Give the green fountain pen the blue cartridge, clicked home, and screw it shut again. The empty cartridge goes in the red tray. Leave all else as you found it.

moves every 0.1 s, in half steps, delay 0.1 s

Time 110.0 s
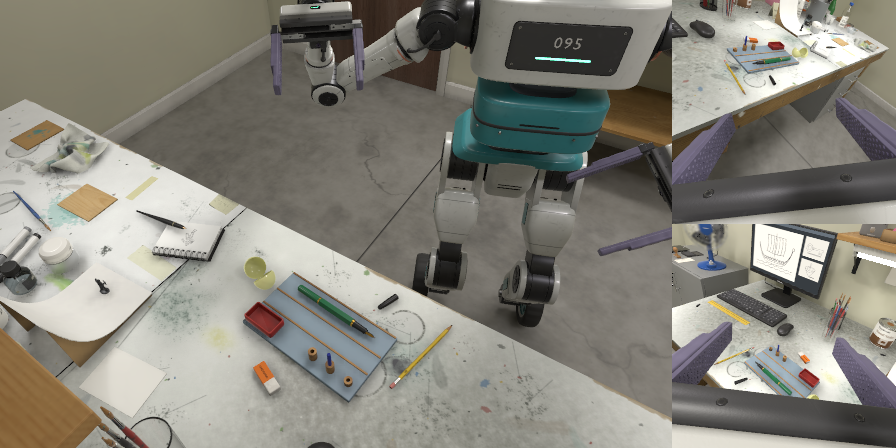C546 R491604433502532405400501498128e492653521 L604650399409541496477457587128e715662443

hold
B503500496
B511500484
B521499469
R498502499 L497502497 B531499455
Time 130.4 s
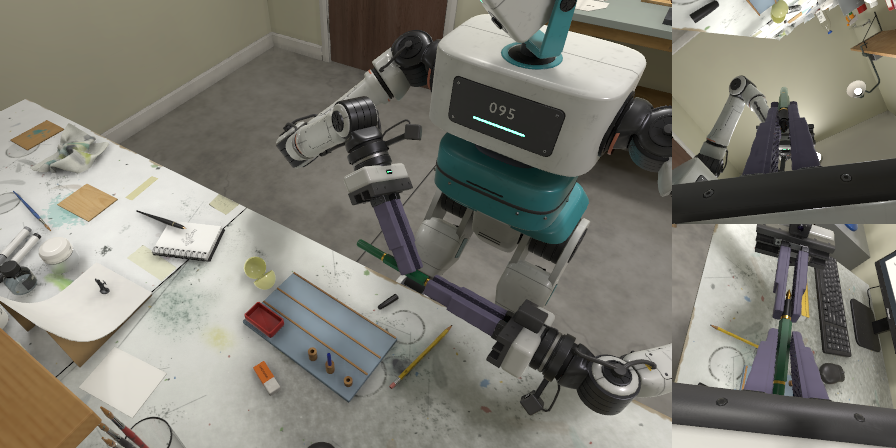C546 R527652372532561427444450434016e476660470 L533653367423501564439471426012e657650346

L500500500590500428500
L498500500590500428500
L500500500588498427500
L500500500588498427500
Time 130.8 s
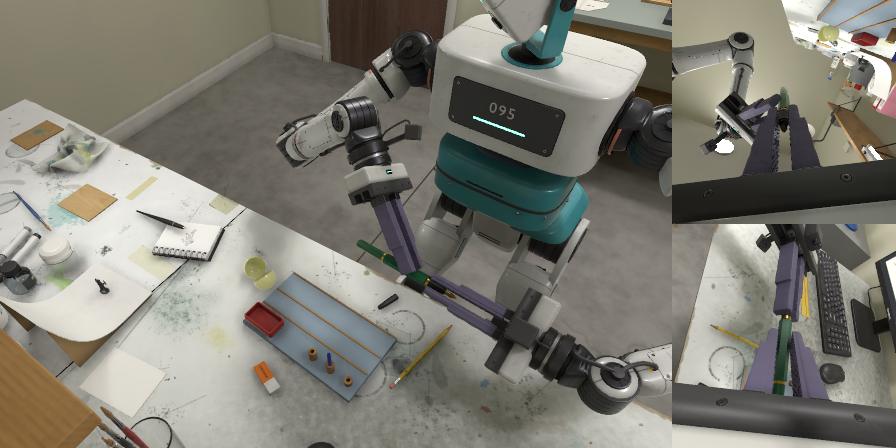C546 R527652372532561427445450434016e476660470 L533653367423500564448557436012e657644344

L500500500588498429500
L498500500582498436500
L498500500569500445510
L500500500541500467509
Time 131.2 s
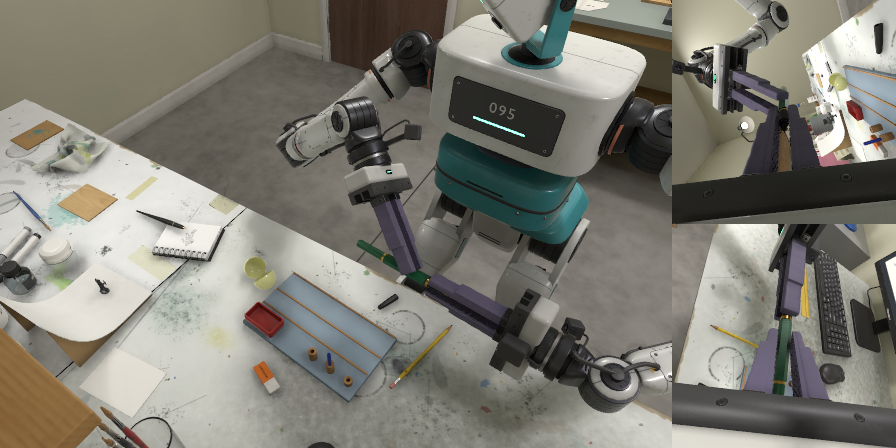C546 R527652372532561427445450434016e476660470 L533653367423500563493599491012e657639342

hold
L500500500500500498500
L500500500495500505500
L500500500467500527500
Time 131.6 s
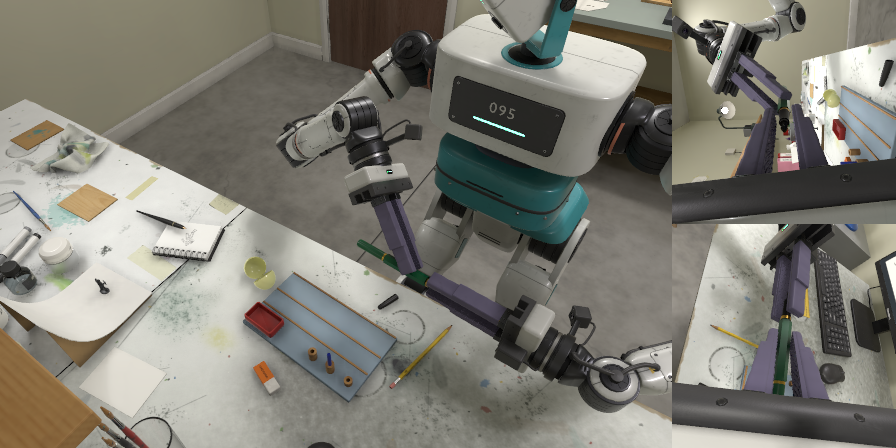C546 R527652372532561427445450434016e476660470 L533653366423501563508599509021e657637342

L500500500436500550500
L500500500420502565500
L500500500413502569500e501518504
L500500500410500570500
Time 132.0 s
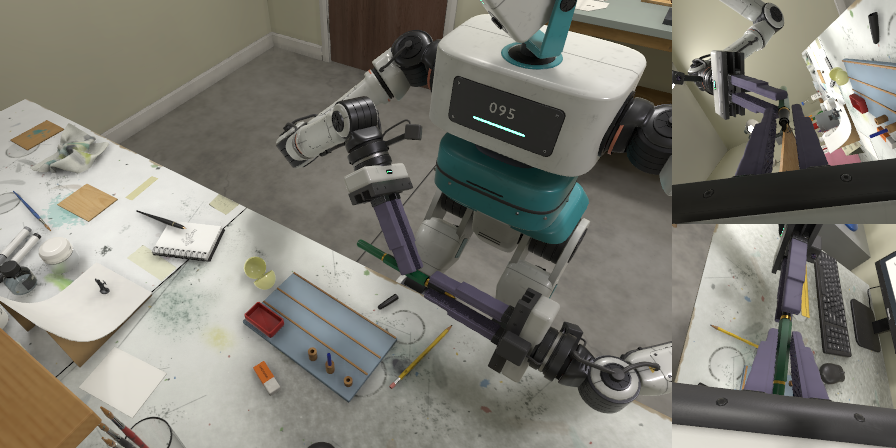C546 R527652372532561427445450434016e476660470 L533653366423501564475592469021e657641343

L502500500410500572500
L502502500410500572500
L500500498410500572500
L500500500410502572500
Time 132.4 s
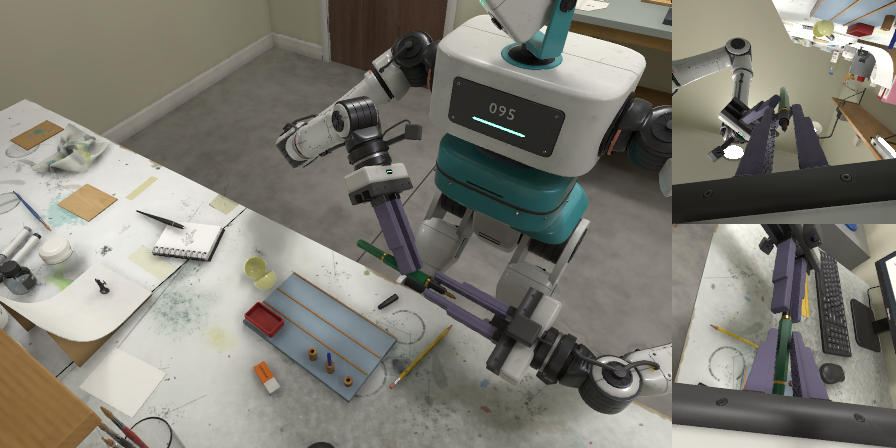C546 R527652372532561427445450434016e476660470 L534653366423501563439527425021e658646344

L500500500410502570500
L500500500412500573500
L500500500412500573500
L500500500410500572500
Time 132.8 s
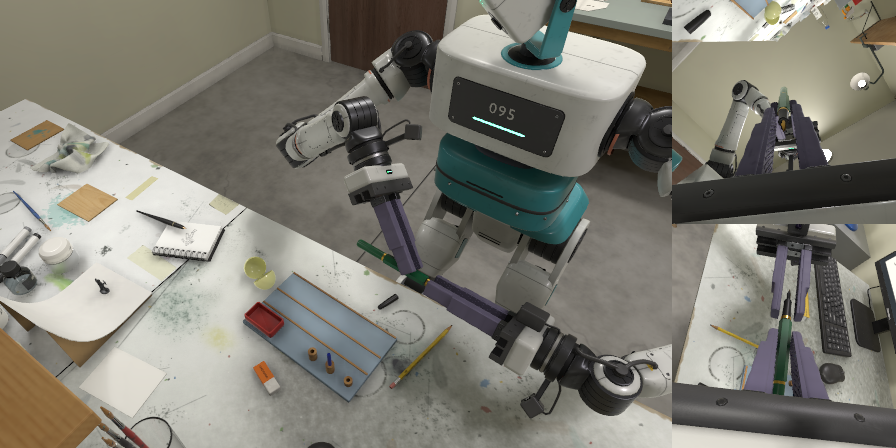C546 R527652372532561427445450434016e476660470 L534653366423500564453433443021e657654347

L500500500410500572500
L500500500410500570500
L500500500410500570500
L500500500410502572500e491526512
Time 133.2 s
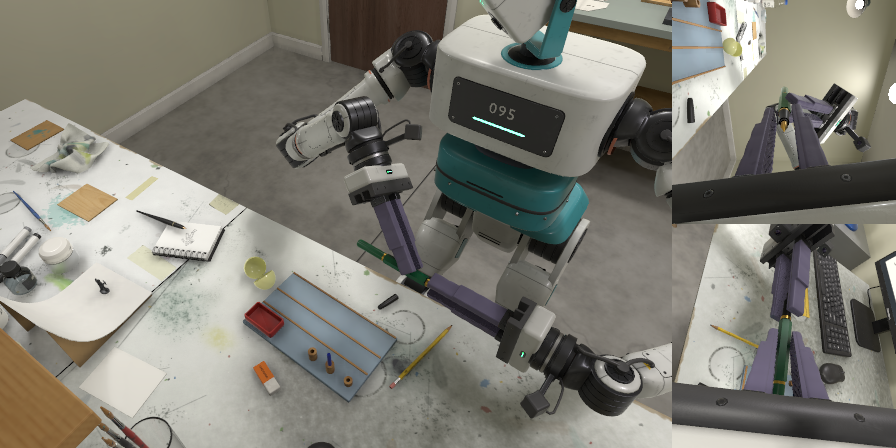C546 R527652372532561427445450434016e476660470 L534653366423501563496400496021e656659350

L500500500410502572500
L500500498410502572500
L502500500410502572500
L500500500412500573500
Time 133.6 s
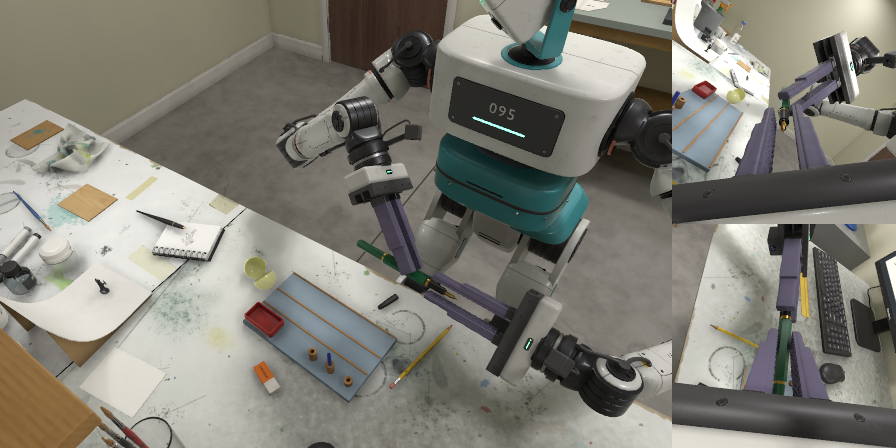C546 R527652372532561427445450434016e476660470 L534653366423501564547434558021e654665353

L500500500412500573500
L500500500410502570500
L500500500410502570500
L500500500410500572500
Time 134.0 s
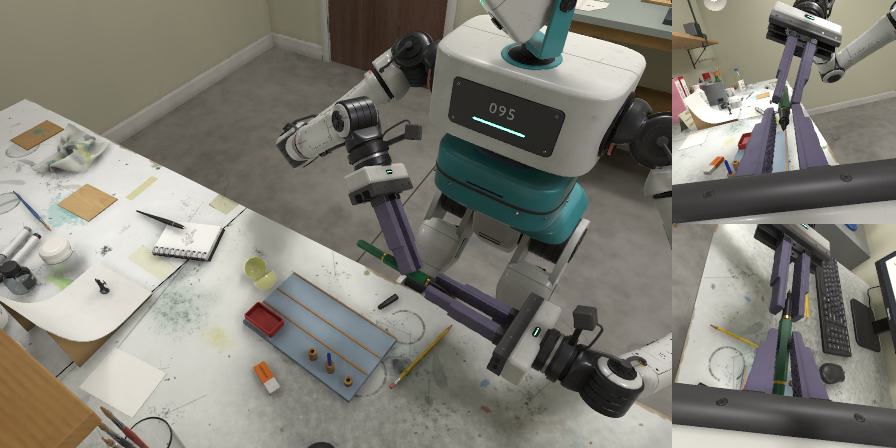C546 R527652372532561427445450434016e476660470 L534653366423501564563516576021e650673357

L500500500410500572500
L500500500410502572500
L500500500412502571500
L500500500420500565500
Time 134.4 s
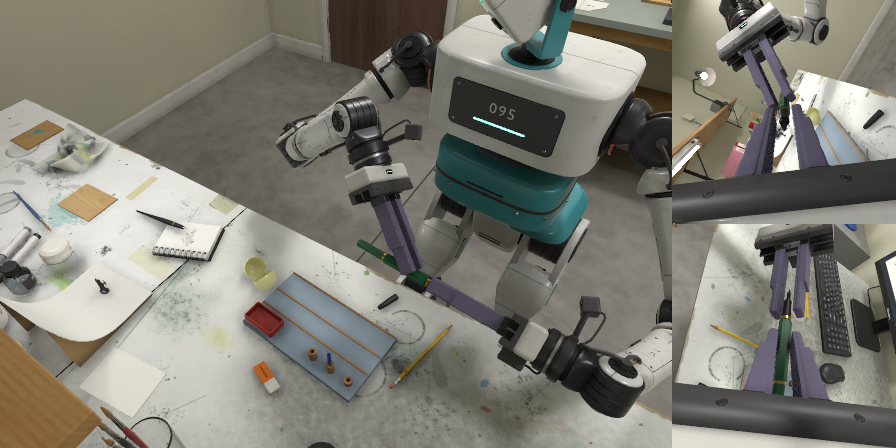C546 R527652372532561427445450434016e476660470 L534653366423501563531587537021e644679362

L500500500431500555479
L500500500457500533500
L500500500485500511500
hold
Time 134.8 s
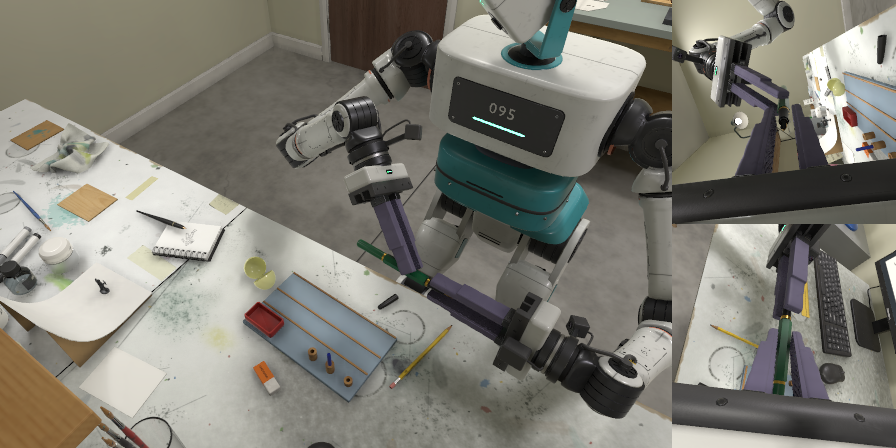C546 R527652372532561427445450434016e476660470 L534653366423501563493599490021e641683365

hold
L500500500500500500500
hold
hold
hold
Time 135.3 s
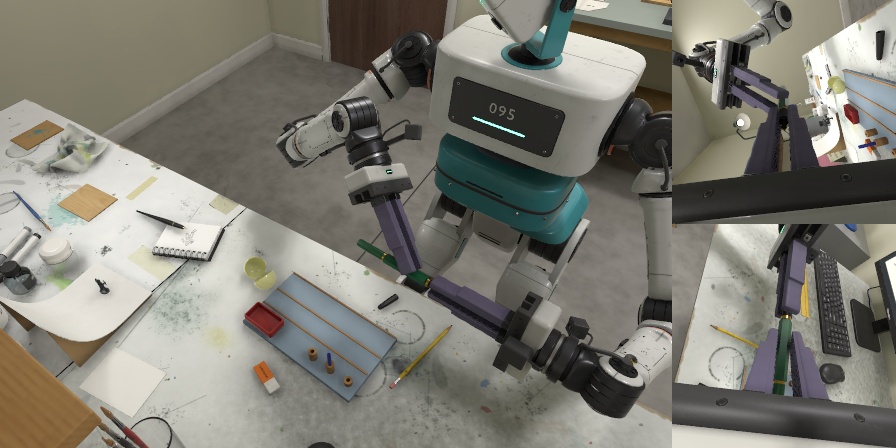C546 R527652372532561427444450434016e476660470 L534653366423501563492599489011e640683365

L500500500533500473500
L500500500567500447500
L500500500582500434500
L500500500588500429500
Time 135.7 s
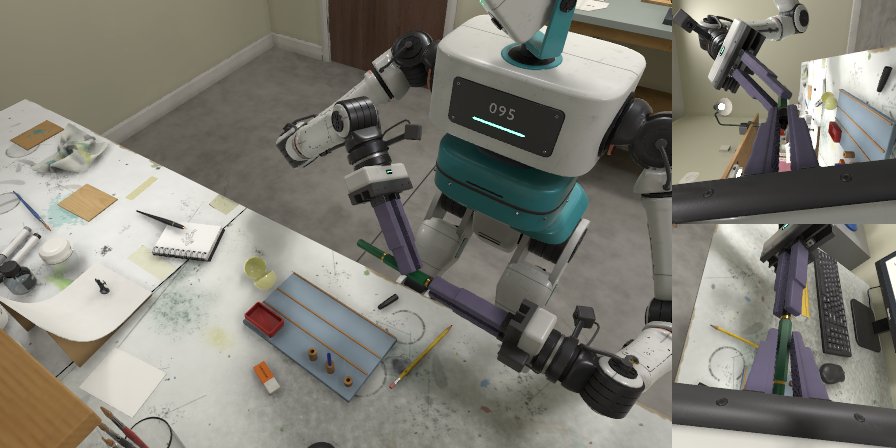C546 R527652372532561427445450434016e476660470 L534653366423501564525592530011e644680363

L500500500588500427500
L500500500590498428500
L500500500590498428500
L500498500590498428500
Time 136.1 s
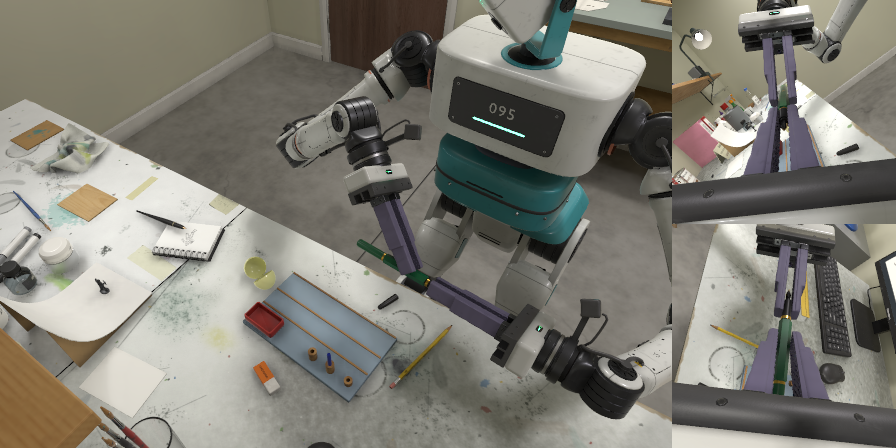C546 R527652372532561427445450434016e476660470 L534653366423501564559538571011e648676359

L500498500588498427500
L500500500588498429500e522464477
L500500500590498430500
L500500500590498428500
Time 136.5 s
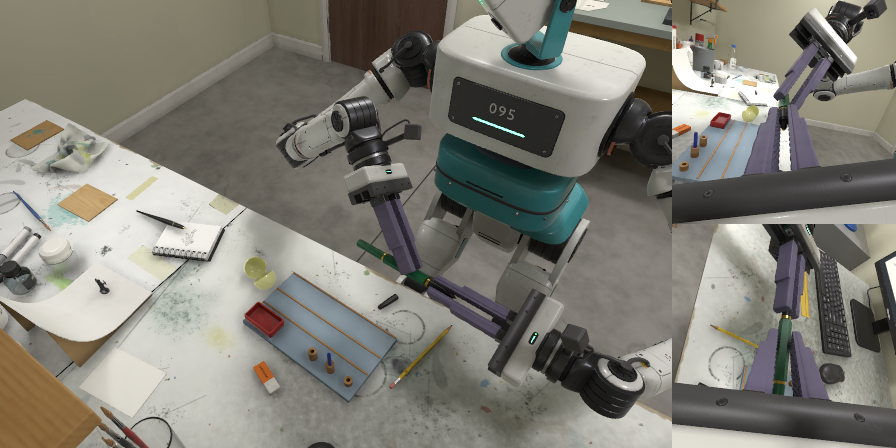C546 R527652372532561427445450434016e476660470 L534653366423501564556452568011e652669355

L498500500590498428500
L498500500590498428500
L500500500590498428500
L500500500588498427500
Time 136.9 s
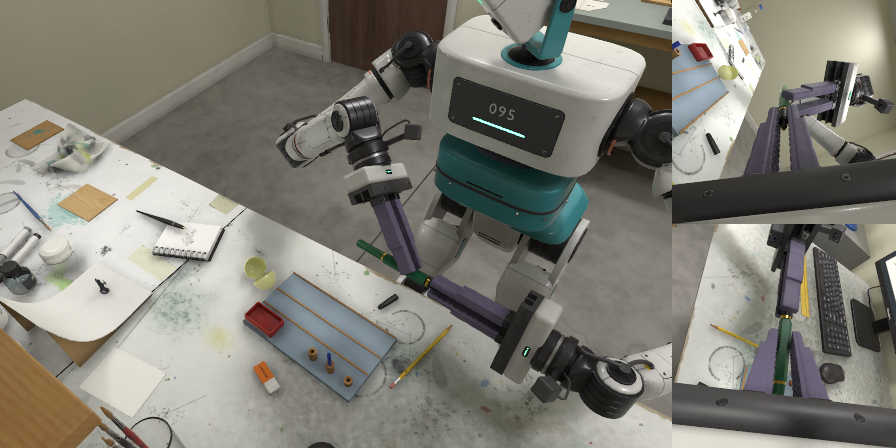C546 R527652372532561427445450434016e475660470 L534653366423500564511401513011e655661351

L500500500588500427500
L498500500590500428500
L498500500590498428500
L500500500588498427500
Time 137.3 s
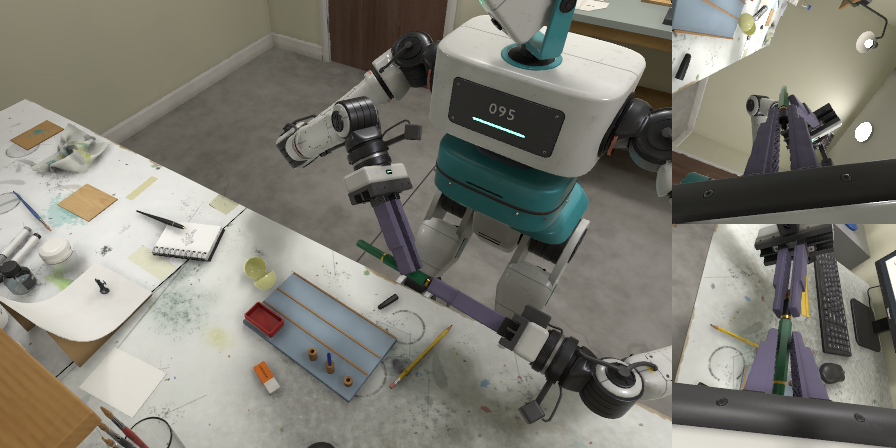C546 R527652372532561427445450434016e476660470 L534653366423500564453433443011e657653347

L500500500588500427500
L500502500588500427500
L498502500588498427500
L500500500590498428500
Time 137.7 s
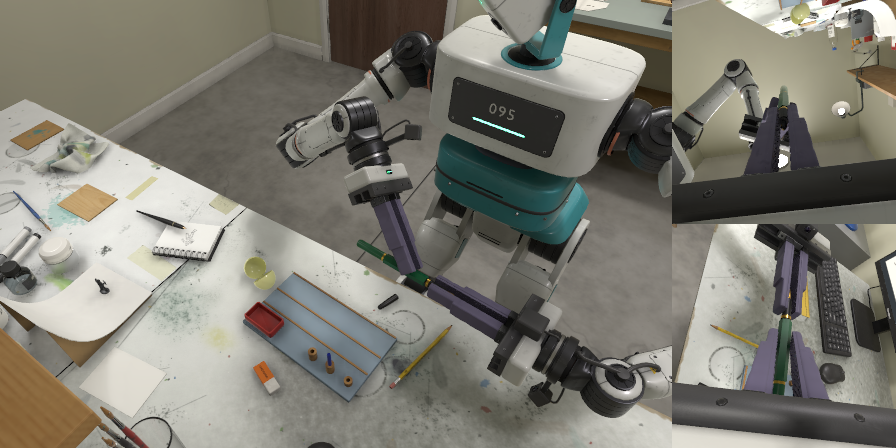C546 R527652372532561427444450434016e476660470 L534653366423500564436504423011e658648345

L500500500590500428500
L500500500588500427500
L500500500588500427500
L500500500588500427500
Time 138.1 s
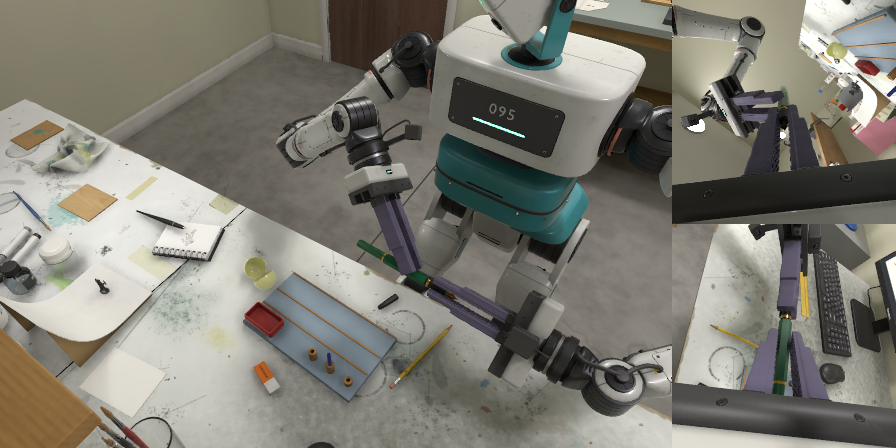C546 R527652372532561427445450434016e476660469 L534653366423500563462580454011e658642343

L498500500582500434500
L500500500569498445500
R498500501 L500500500541500467500e497480495
R495500505
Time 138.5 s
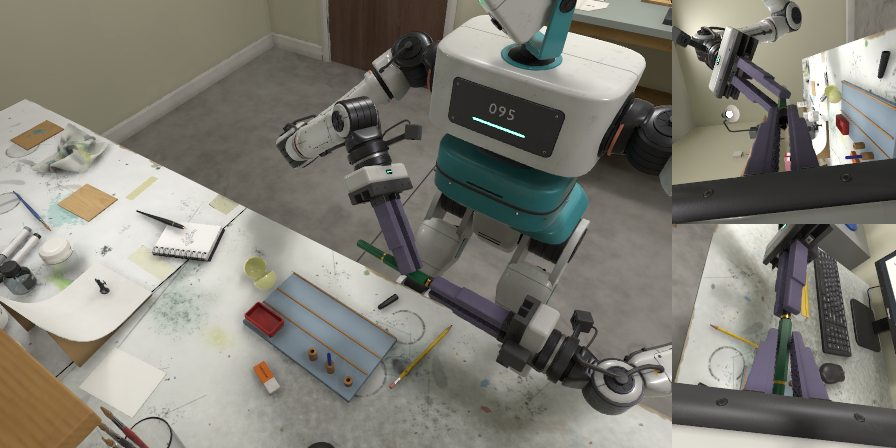C546 R527652372532561427445450434016e476660469 L534653366423501563506600507011e658638342

hold
R498500501
hold
hold
R479500517
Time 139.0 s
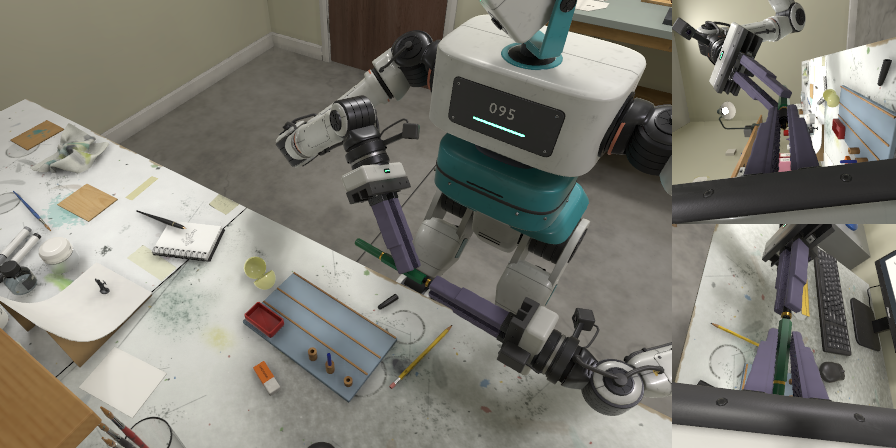C546 R526652373532561427445450434016e475660471 L534653366423501564508599509011e657636342

R456500534
R446502544 L500500502
R445510540505500497500e491502560
R445542521515500489500e501508539
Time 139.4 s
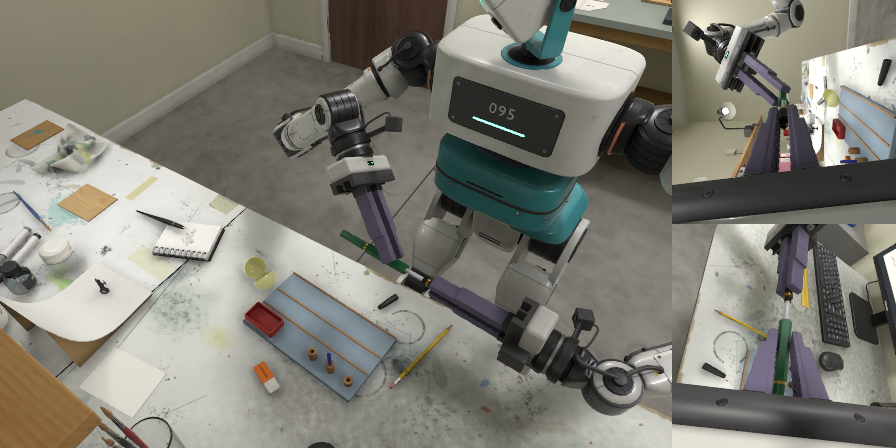C546 R517652381532561427444450434016e473660484 L534653366423501564508599509011e657636342

R448574503528500480500e504512516
R451588492531500475500
R453590488531498475500
R456590487532500477500
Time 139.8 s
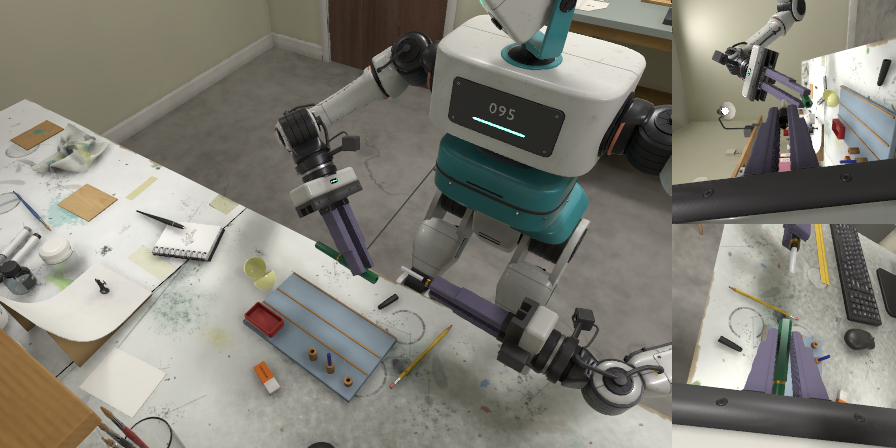C546 R507666382541567438439470427016e474662485 L534653366423501564508599509011e657636342

R460586488530500479500
R469578492522500485500
R481566495513502491500
R492548498
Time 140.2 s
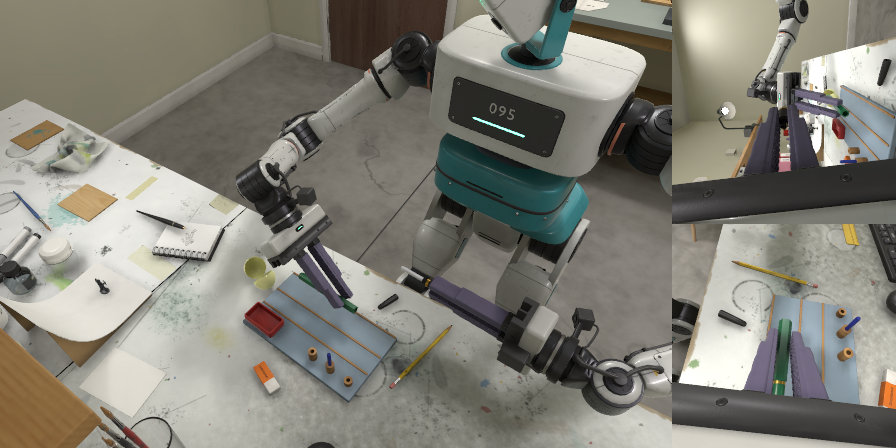C546 R498685379554570454437497422016e475664479 L534653366423501564508599509011e657636342

R498532500502502500500
R500516500
R500506500500500500510
R500502500500500500507
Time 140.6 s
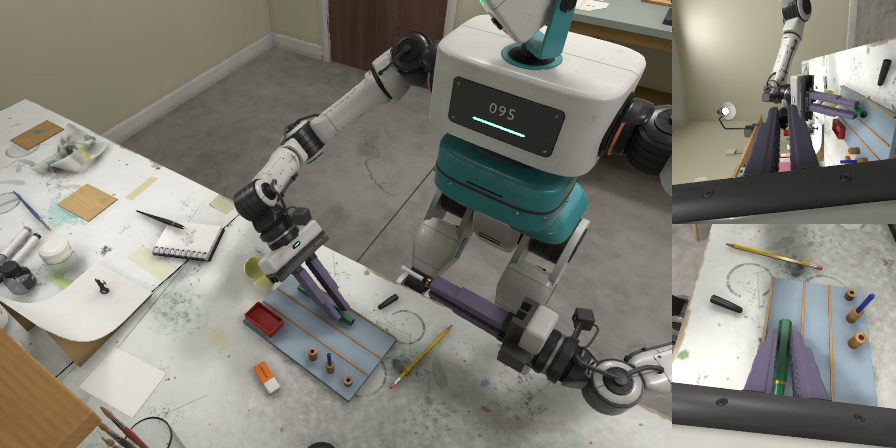C546 R497693379555571455436500423016e477666480 L534653366423501564508599509011e657636342

R500500500
hold
hold
hold
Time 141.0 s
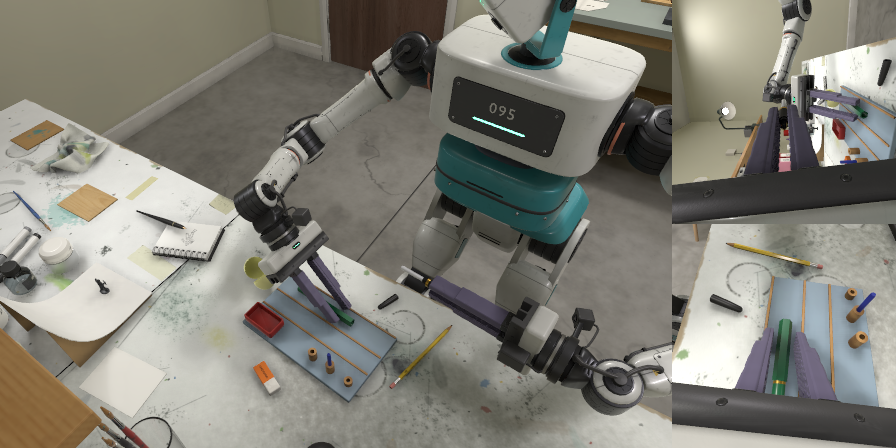C546 R497693379555571455436500423026e477666480 L534653366423501564508599509011e657636342

hold
hold
R502470500498500500500
R508438500495500495500
R525416500487500484500
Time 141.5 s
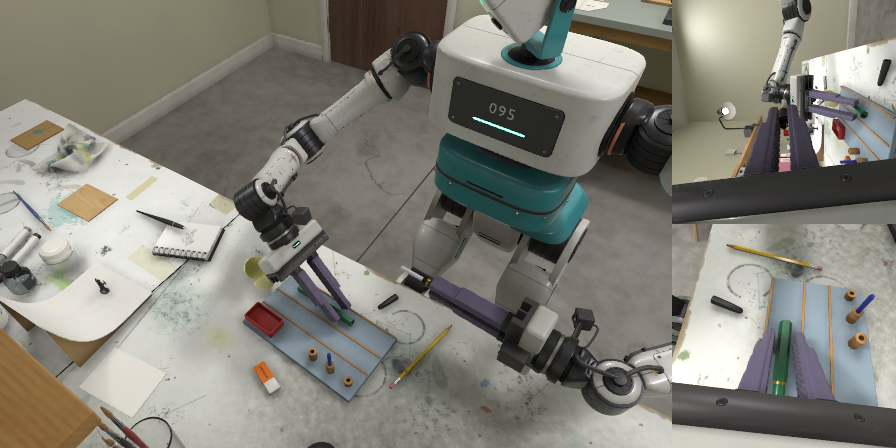C546 R498688379555570454436500423023e476664479 L534653366423501564508599509011e657636342

R541406500478500472500e509516515
R553400503470500462500e519532521
R559400502467500459497e526538521
R561410497472500464500
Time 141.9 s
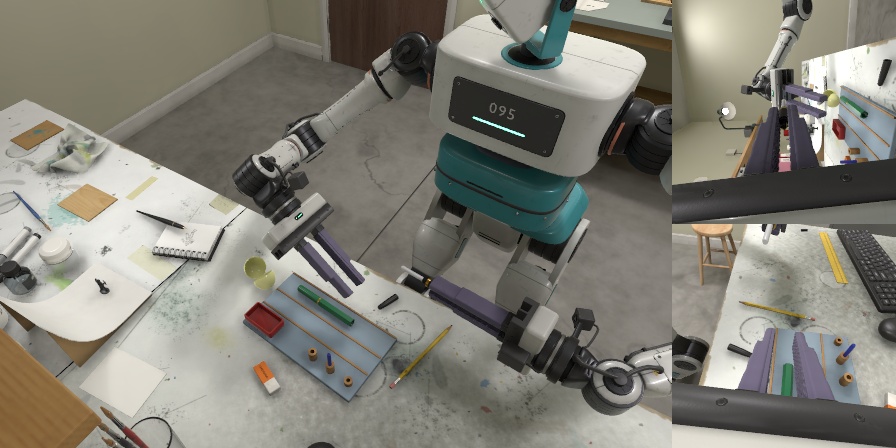C546 R507667379568546443436500423023e479670483 L534653366423501564508599509011e657636342

R562426491478500472500
R560452482486500482500
R555474477
R543486478
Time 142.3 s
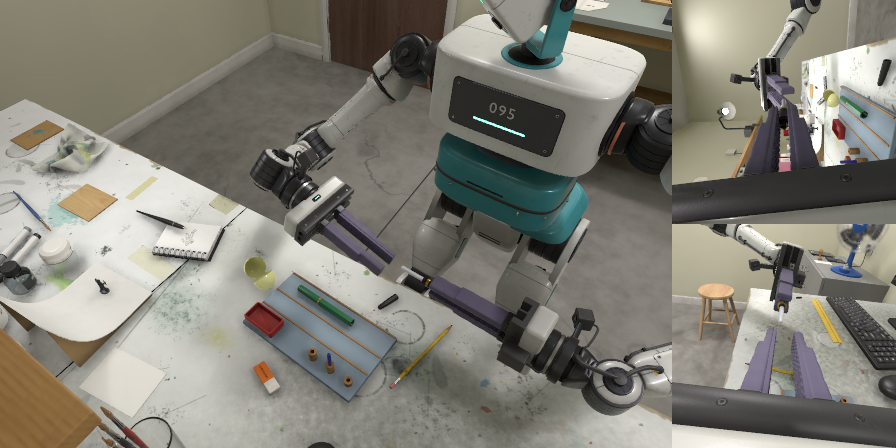C546 R521653376574526438436500423020e483674481 L534653366423501564508599509011e657636342

R527490482
R513494489
R505498495500500500480
hold
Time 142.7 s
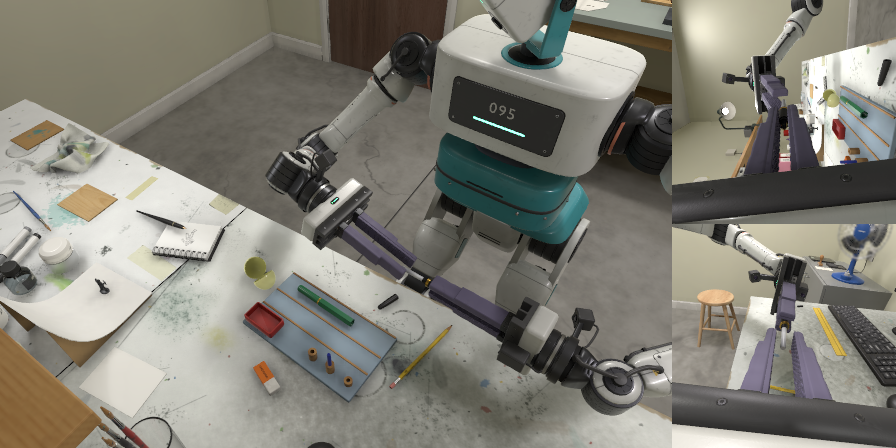C546 R526651373574526438436500423020e484674478 L534653366423501564508599509011e657636342

R500500500
hold
hold
hold
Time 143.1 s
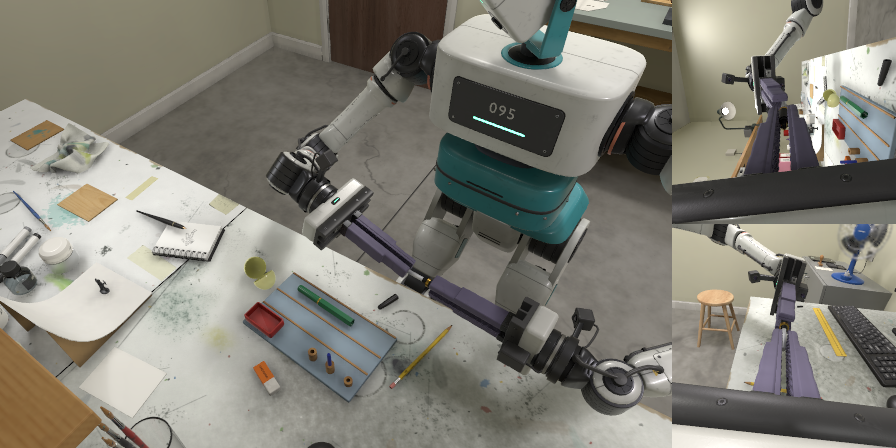C546 R526651373574526438436500423006e484674478 L534653366423501564508599509011e657636342

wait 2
R492500506
R485500511
R477500517
R469500523
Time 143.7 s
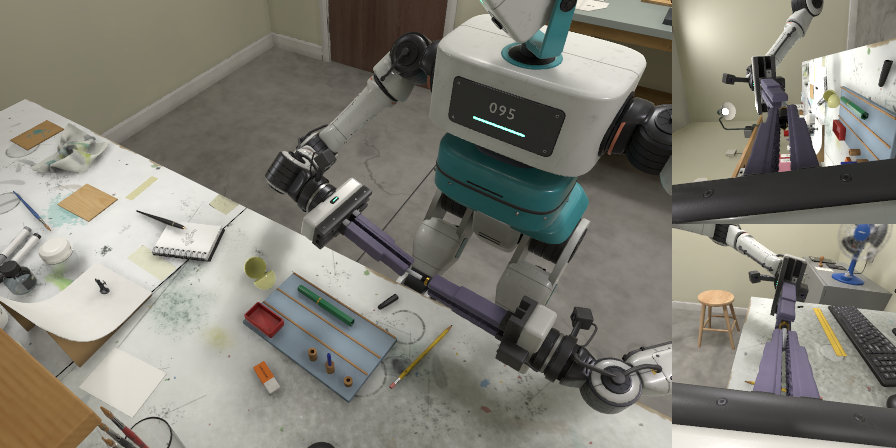C546 R524651374574526438436500423006e483674480 L534653366423501564508599509011e657636342

R452506525501500502500
R434512525505502505500
R417520520508504508500
R403526517512506511500
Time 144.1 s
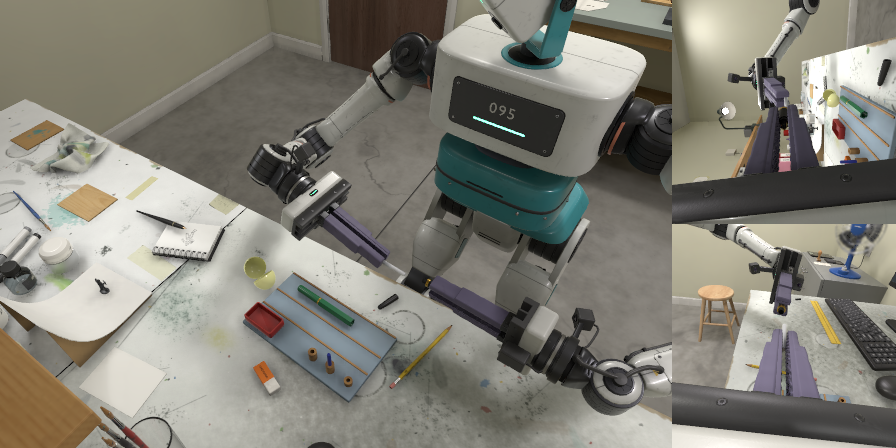C546 R514653379573528438435500424006e481672484 L534653366423501564508599509011e657636342

R399528516513506514500
R400528514511506513500e479472501
R398530514511508513500e481472495
R398530514513508514500
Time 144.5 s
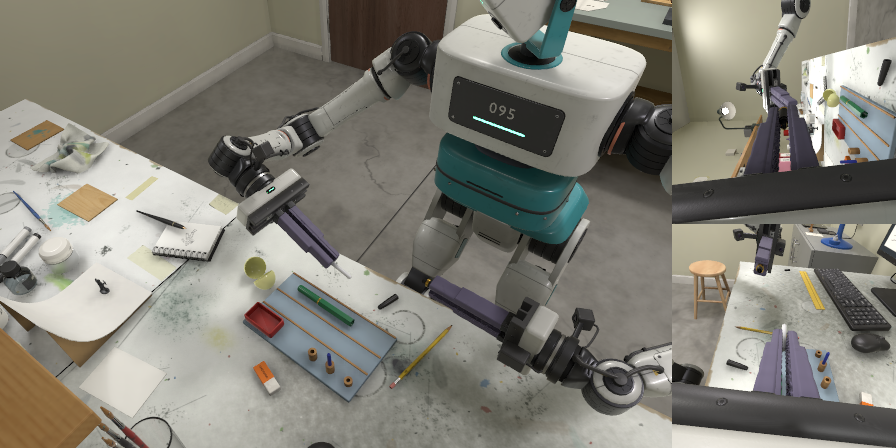C546 R489660384567541438432501427006e474664486 L534653366423501564508599509011e657636342

R398528514513508514500
R398530514513508514500
R398530514513508514500
R402532515511506513500
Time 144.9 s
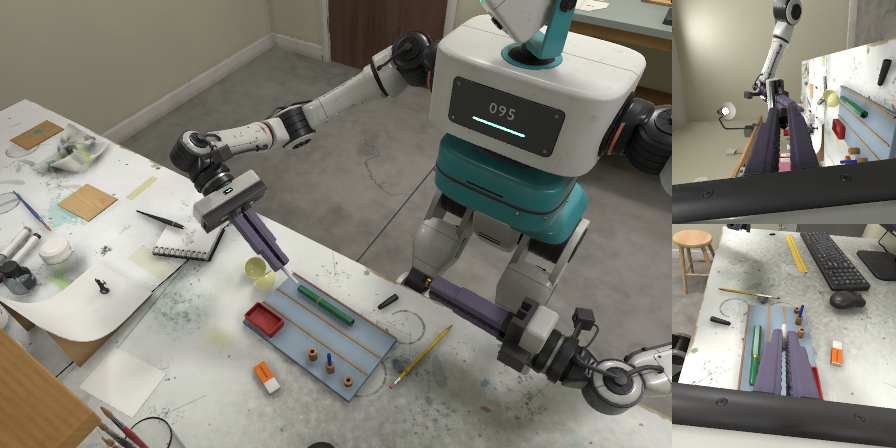C546 R469665387560551439428501430006e471657484 L534653366423501564508599509011e657636342

R417546512509506513500
R436558509508506510500
R464556503504504507500
R490546500
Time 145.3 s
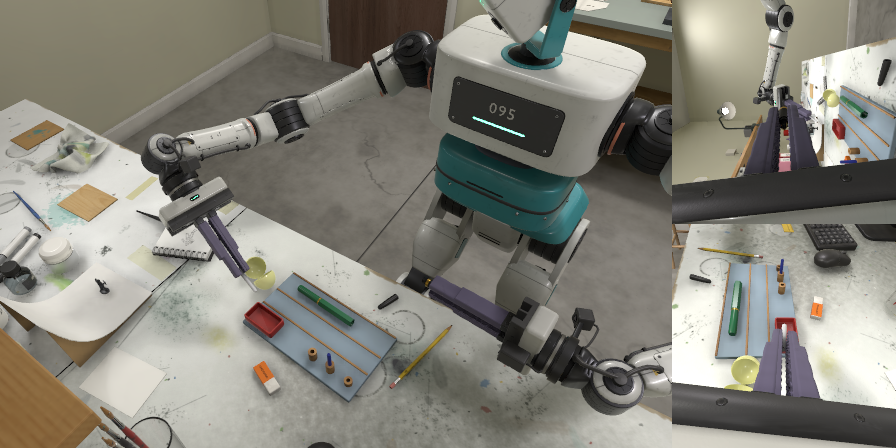C546 R449676390553561441425500434006e469651479 L534653366423501564508599509011e657636342

R500528500
hold
hold
hold
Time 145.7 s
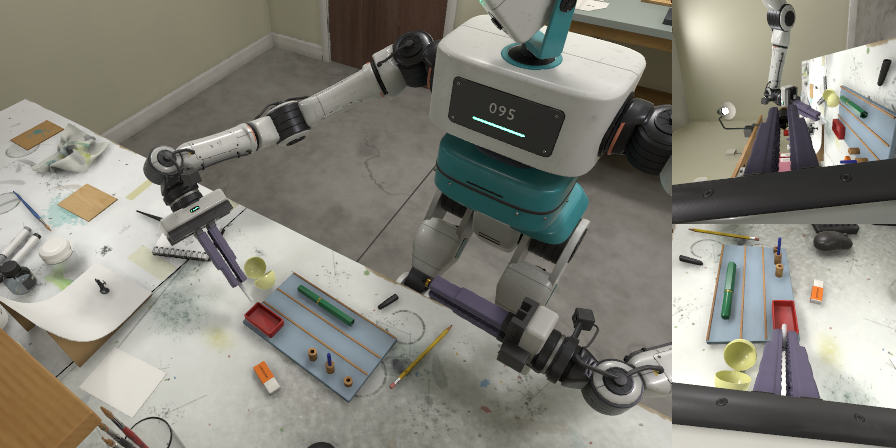C546 R449681390552561441425500434006e469652480 L534653366423501564508599509011e657636342

hold
R515500481
R531502465
R537506458
R537508460
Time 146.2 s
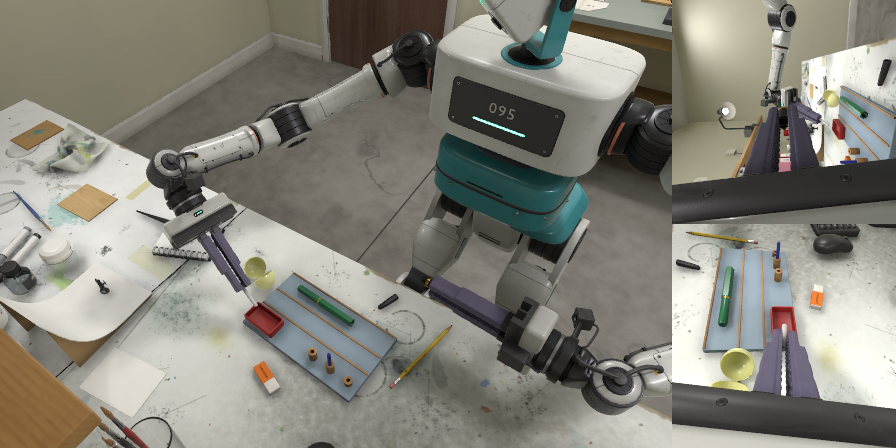C546 R452682386552562441425500434006e470653478 L534653366423501564508599509011e657636342

R528518470
R515524483
R506524493500498500500
R503520497
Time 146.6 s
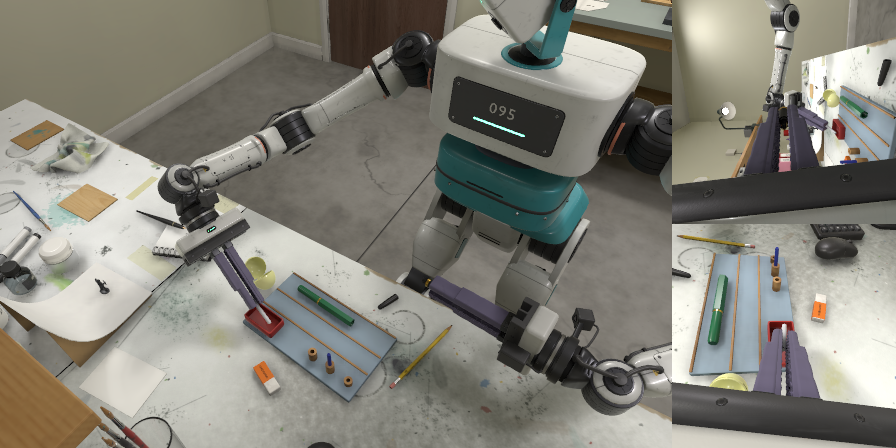C546 R458685380552561441425500434006e472656476 L534653366423501564508599509011e657636342

R500512498
R500504500500500500511
R500502500
hold
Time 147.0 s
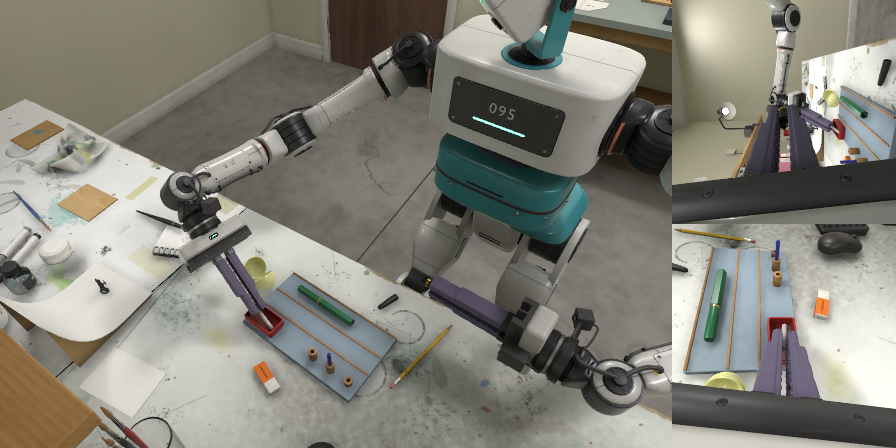C546 R459688379552562441425500433006e472657475 L534653366423501564508599509011e657636342

hold
hold
hold
hold
